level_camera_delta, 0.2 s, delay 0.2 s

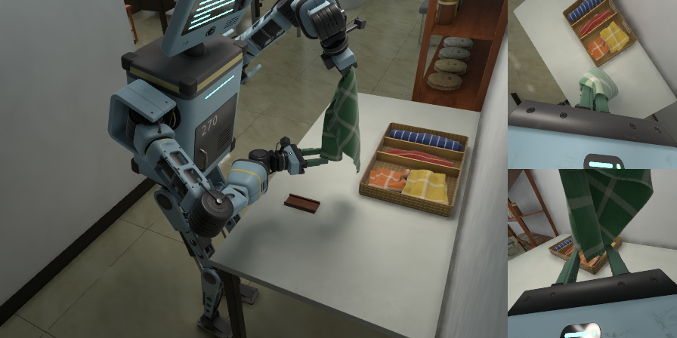R 168 791 1107, 97 8 21, 21 -2 -98, 48. L 232 516 1099, 35 88 32, 29 22 -93, 2. Base. Camera 1825, -4 60 80, 100 7 0

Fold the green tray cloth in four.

R499500500500500500497 L500500500500500500498 B500500500
